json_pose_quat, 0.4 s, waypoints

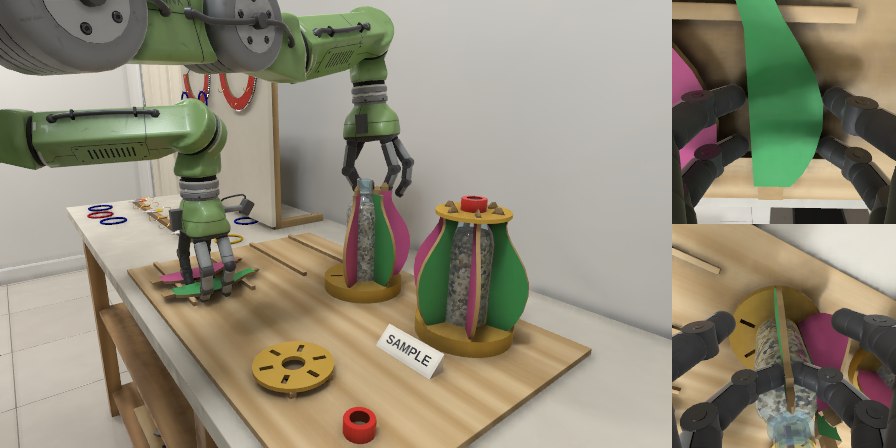R 636 -130 917, 4 -8 -100, 29 -95 9, 59, tips 18 -38 147, 18 38 146, -18 10 143, -18 -6 141. L 385 26 774, 0 0 -100, -18 -98 0, 48, tips 19 32 146, 18 -32 146, -18 -32 146, -18 32 146. Base. Camera 35 -583 1066, 71 65 -27, 67 -74 1
{"right": {"position": [0.636, -0.130, 0.917], "rotation": [0.044, 0.988, 0.146, 0.015], "gripper": 0.059, "thumb": [0.018, -0.038, 0.147], "index": [0.018, 0.038, 0.146], "middle": [-0.018, 0.010, 0.143], "ring": [-0.018, -0.006, 0.141]}, "left": {"position": [0.385, 0.026, 0.774], "rotation": [0.000, 0.996, -0.090, 0.000], "gripper": 0.048, "thumb": [0.019, 0.032, 0.146], "index": [0.018, -0.032, 0.146], "middle": [-0.018, -0.032, 0.146], "ring": [-0.018, 0.032, 0.146]}, "base": [0.000, 0.000, 0.000]}

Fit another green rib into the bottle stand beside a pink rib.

{"right": {"index": [0.018, 0.037, 0.147], "middle": [-0.018, -0.005, 0.136], "ring": [-0.018, 0.007, 0.134]}, "left": {"gripper": 0.049, "thumb": [0.019, 0.031, 0.146], "index": [0.018, -0.032, 0.147]}}
